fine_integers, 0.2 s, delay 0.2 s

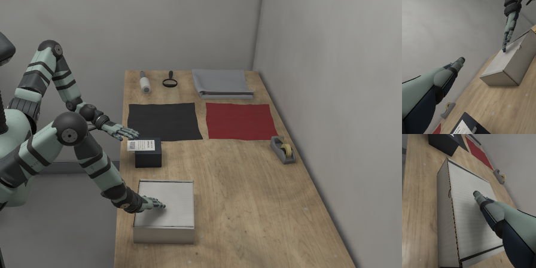R 483 -51 953, -5 8 -100, 73 68 1, 23, tips 47 87 62, 22 120 82, 4 125 89, -15 122 82. L 410 289 1010, 45 -37 -81, -69 44 -58, 25, tips 46 -87 63, 23 -120 81, 3 -129 86, -14 -122 82. Base. Camera 511 -1182 2041, 12 83 -55, 99 -10 6
48284,-5087,95337,-12167,-28088,-747,2306,4665,8733,6237,2234,12049,8157,386,12548,8930,-1501,12196,8155,40957,28899,100978,-13144,24564,-8275,2485,4632,-8718,6303,2295,-12045,8139,327,-12883,8570,-1449,-12151,8207,0,0,0

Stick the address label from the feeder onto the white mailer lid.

51235,-8648,99065,-9943,-29172,259,2440,4663,8738,6231,2240,12027,8155,388,12832,8598,-1514,12189,8170,39209,33286,101348,-13530,21711,-11472,2475,4650,-8694,6307,2296,-12037,8148,320,-12873,8581,-1506,-12083,8203,10,6,0
